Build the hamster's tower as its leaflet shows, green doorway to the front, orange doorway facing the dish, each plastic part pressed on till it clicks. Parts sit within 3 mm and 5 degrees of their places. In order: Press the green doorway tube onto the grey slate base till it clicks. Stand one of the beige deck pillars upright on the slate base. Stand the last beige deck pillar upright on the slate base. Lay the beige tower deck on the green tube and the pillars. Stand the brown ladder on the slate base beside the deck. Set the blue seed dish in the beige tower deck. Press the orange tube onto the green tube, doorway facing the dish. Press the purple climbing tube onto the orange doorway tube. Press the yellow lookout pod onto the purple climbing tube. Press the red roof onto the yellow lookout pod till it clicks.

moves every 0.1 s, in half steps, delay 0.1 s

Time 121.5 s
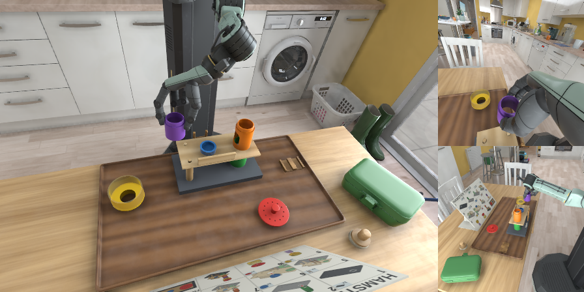C547 R485610372489589456403499523048t519523649i531589650m508589650r487552568e514571480

R599442516501478497500
R601450515501478497500
R602462517502480499500
R598478515502482499500
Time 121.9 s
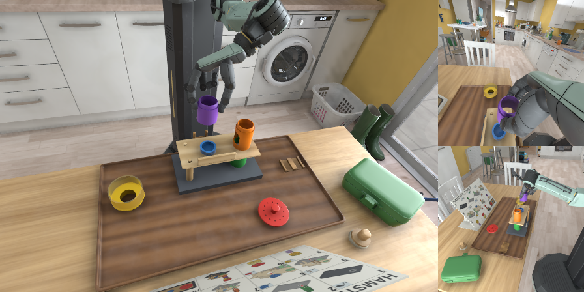C547 R504599375495589454401499510048t519523649i531589650m508589650r487552568e512571481

R591494512501484497500
R576514510501488497500
R559530507502492499500
R538534504
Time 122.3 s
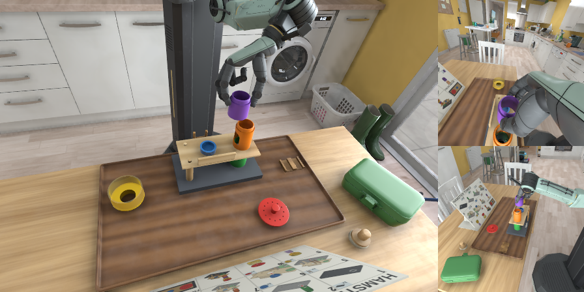C547 R524597378500589454400499499048t519523649i531589650m508589650r487552568e512571479

R520532501501498497500
R508520502
R503506501
hold
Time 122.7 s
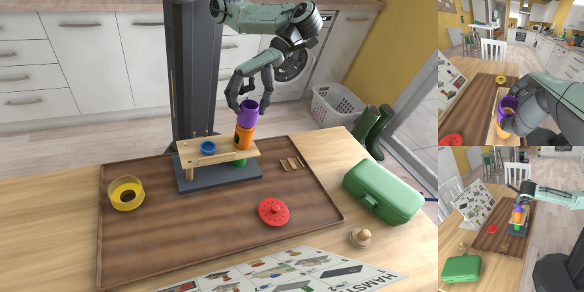C547 R530604378501589455400500497048t519523649i531589650m508589650r487552568e512571478

R500500500
hold
R499504498503500501500
R499508496504500499500
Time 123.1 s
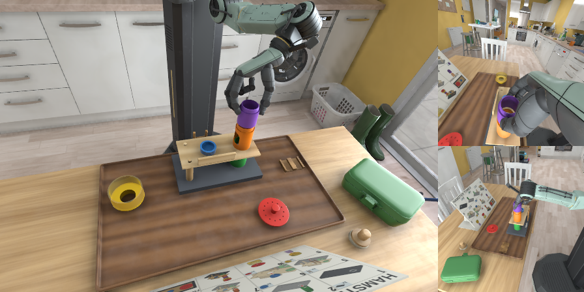C547 R530604378501589455400500497048t519523649i531589650m508589650r487552568e512571478

R499508496504500499500
R499510498
R500510500
R501510502
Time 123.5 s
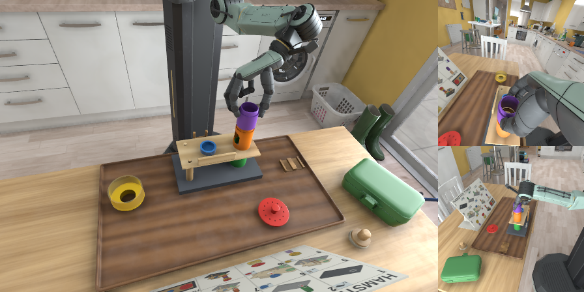C547 R530606378501590457400500497048t519523649i531589650m508589650r487552568e512571477

R501512502
R500512500
R500510500
R500512500
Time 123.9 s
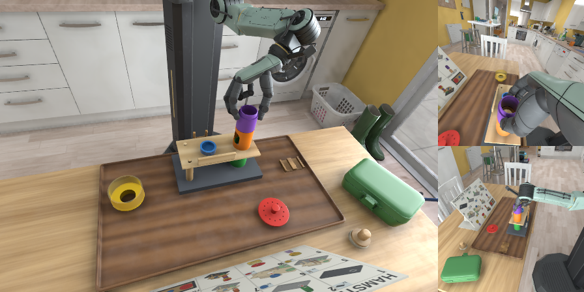C547 R530608378501590457400500497048t520523648i531589650m508589650r487552568e512571478

R500516500
R500520500
R500524500
R500526500
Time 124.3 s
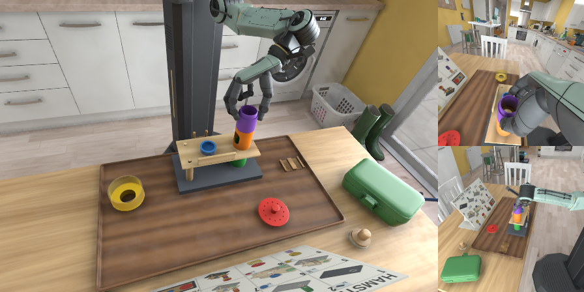C547 R530609378501590456400500497048t521523648i532589650m508589649r487552568e512571478

hold
hold
R501512497t502532492i497483497m499485496
R501502497t500510498i499495499m500495499
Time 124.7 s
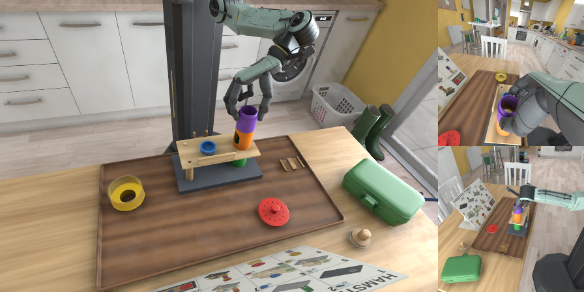C547 R530609378501590456400500497048t521523648i532589650m508589649r487552568e512571478

R501502497t500499500i501500500m501500500
Ri501501500m500501500
R500502500i500501500
Rt500501500m500501500
